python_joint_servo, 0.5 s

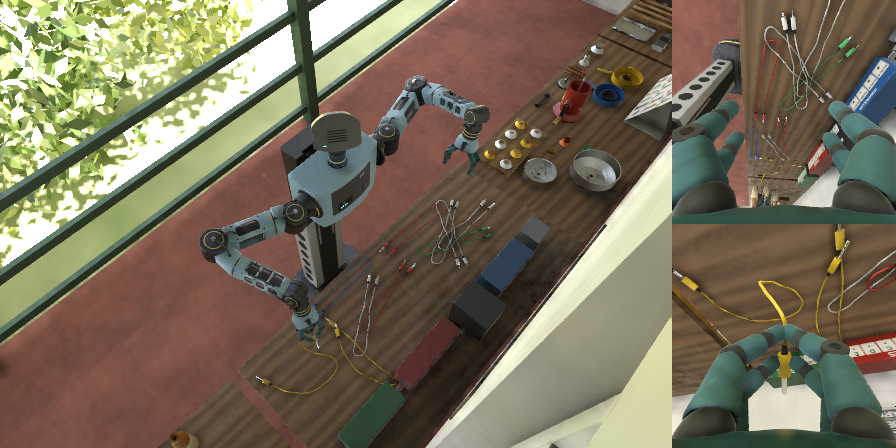R joints 73 116 -83 136 78 -66 -49, 332 -434 1015, 29 -8 -95, 29 96 0, 0, tips 19 -4 131, 19 5 132, -19 13 131, -19 -12 131. L joints 88 111 -70 122 115 -100 -154, 299 411 1135, 4 -25 -97, 98 17 0, 88, tips 19 52 131, 19 -52 131, -19 -52 131, -19 52 131. Torso joints 762. Base. Camera 824 -714 2594, -40 35 -85, 71 70 -5
right.servo_j([1.281, 2.032, -1.442, 2.380, 1.367, -1.148, -0.856])
right.gripper.move(0.000)
right.move_thumb(0.019, -0.004, 0.131)
right.move_index(0.019, 0.005, 0.132)
right.move_middle(-0.019, 0.013, 0.131)
right.move_ring(-0.019, -0.012, 0.131)
left.servo_j([1.544, 1.931, -1.217, 2.121, 1.999, -1.740, -2.696])
left.gripper.move(0.088)
left.move_thumb(0.019, 0.052, 0.131)
left.move_index(0.019, -0.052, 0.131)
left.move_middle(-0.019, -0.052, 0.131)
left.move_ring(-0.019, 0.052, 0.131)
torso.move(0.762)
base.move(0.000, 0.000, 0.000)

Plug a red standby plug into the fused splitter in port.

right.servo_j([1.127, 1.985, -1.654, 2.321, 1.286, -1.082, -0.136])
right.move_thumb(0.019, 0.018, 0.118)
right.move_index(0.019, -0.028, 0.109)
right.move_middle(-0.019, -0.019, 0.112)
right.move_ring(-0.019, 0.019, 0.112)
left.servo_j([1.548, 1.928, -1.208, 2.117, 2.005, -1.751, -2.692])
torso.move(0.758)
